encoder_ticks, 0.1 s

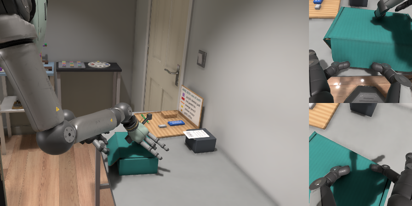R joints 17 12 -58 87 3 -56 118, 533 48 84, 55 22 -80, 48 -87 9, 46, tips 0 -33 129, 23 102 129, 0 31 130, -23 102 129. L joints -17 27 -58 100 50 -26 110, 368 132 43, 78 -1 -63, -1 -100 0, 47, tips 0 34 131, 23 -103 129, 0 -31 131, -23 -103 129. Torso joints 934. Base. Camera 253 -997 695, 25 90 -35, 97 -24 8
2239,2189,1393,3036,2081,1409,3390,46,0,-33,129,23,102,129,0,31,130,-23,102,129,1858,2352,1390,3189,2621,1749,3302,47,0,34,131,23,-103,129,0,-31,131,-23,-103,129,934,0,0,2048

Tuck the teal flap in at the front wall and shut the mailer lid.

2246,2179,1415,3035,2055,1388,3386,51,0,-38,132,23,102,129,0,31,130,-23,102,129,1844,2384,1357,3170,2629,1841,3320,49,0,36,132,23,-102,130,0,-31,130,-23,-102,129,934,0,0,2048
